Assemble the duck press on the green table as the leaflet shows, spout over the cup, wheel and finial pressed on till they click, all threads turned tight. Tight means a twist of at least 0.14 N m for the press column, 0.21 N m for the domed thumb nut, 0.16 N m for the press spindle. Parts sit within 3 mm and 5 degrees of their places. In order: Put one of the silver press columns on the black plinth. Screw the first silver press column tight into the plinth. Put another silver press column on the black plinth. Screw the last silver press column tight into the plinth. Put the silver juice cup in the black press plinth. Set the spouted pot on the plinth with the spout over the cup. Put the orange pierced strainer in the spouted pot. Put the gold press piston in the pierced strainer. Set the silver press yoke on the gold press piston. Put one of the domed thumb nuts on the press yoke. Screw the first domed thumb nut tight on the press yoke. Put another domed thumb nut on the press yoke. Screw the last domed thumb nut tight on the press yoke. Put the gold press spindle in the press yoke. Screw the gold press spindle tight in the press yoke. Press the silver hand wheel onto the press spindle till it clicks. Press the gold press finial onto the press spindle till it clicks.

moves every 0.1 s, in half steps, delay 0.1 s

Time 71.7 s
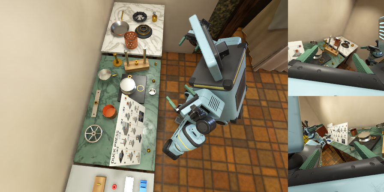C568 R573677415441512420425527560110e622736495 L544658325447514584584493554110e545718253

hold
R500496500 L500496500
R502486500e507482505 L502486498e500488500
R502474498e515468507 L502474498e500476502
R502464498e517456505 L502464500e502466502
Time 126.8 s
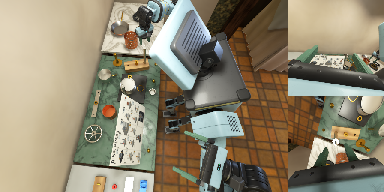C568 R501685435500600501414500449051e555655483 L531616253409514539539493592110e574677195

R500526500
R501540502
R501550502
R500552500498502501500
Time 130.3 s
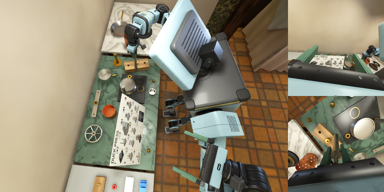C568 R479699410501600500477501403027e524658470 L531616253409514539538493592110e574677195

R441506434498438501500
R459506453498454501500
R475502474501472502500
R489500490501488502500
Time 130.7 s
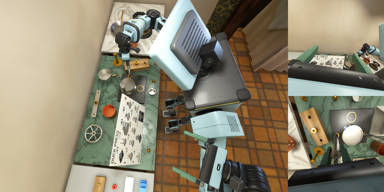C568 R469701400501600500511500401027e515659462 L531616253409514539538492592110e574677195

hold
hold
hold
R502502499
R502506499
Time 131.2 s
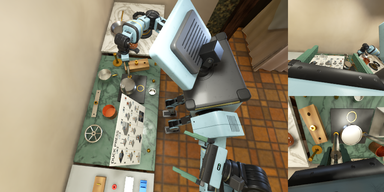C568 R469701399501600500514500401027e513659460 L531616253409514539539493592110e574677195

R502508499
R500508500
R500508500
R500508500
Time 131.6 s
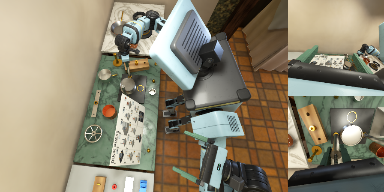C568 R469703399501600500514500401027e513660460 L531616253409514539539493592110e574677195

R500506500
R500498500
hold
hold
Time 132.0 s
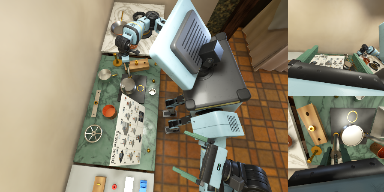C568 R469704399501600500514500401027e513661460 L531616253409514539539493592110e574677195

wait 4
R498496501
R496496502
R497498497
R499498494
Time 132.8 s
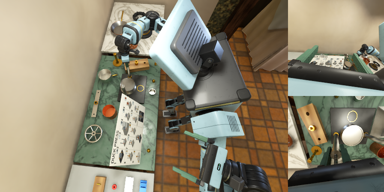C568 R468704399501600500514500401027e513661460 L531616253409514539539493592110e574677195

R502498495
R505498496
R507498497
R507498501
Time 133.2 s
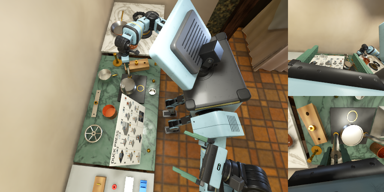C568 R469704399500600501514501401027e513661460 L531616253409514539539493592110e574677195

R504498505497498499500
R502498505
R498498505
R495498504
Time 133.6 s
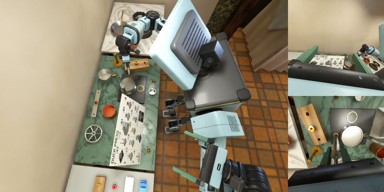C568 R469704399500600500515500401027e514661461 L531616253409514539539493592110e574677195

R494498501
R495498498
R499498498
R503496497
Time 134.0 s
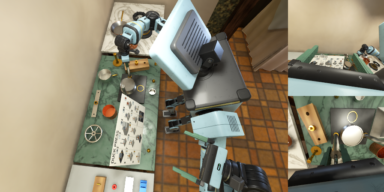C568 R468704399501600500515500401027e513661460 L531616253409514539539492592110e574677195

hold
hold
hold
R500500500
R500504500
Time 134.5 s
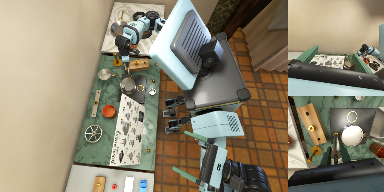C568 R469704399501600500515500401027e513661460 L531616253409514539539493592110e574677195

R500508500
R502508499
R502508499
R500508500
